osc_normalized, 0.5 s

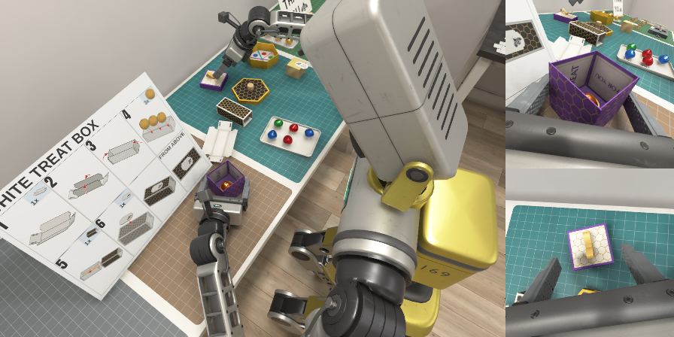R 571 -409 76, 60 6 -80, 10 -100 0, 86. L 391 -29 31, 23 -94 -26, -97 -24 0, 97. Base. Camera 163 343 721, 21 -52 -83, -93 -36 -2

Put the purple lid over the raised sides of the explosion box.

[0.105, 0.016, -0.142, 0.000, 0.000, 0.000, -0.56, 0.000, 0.000, 0.000, 0.000, 0.000, 0.000, -0.73, 0.000, 0.000, 0.000]
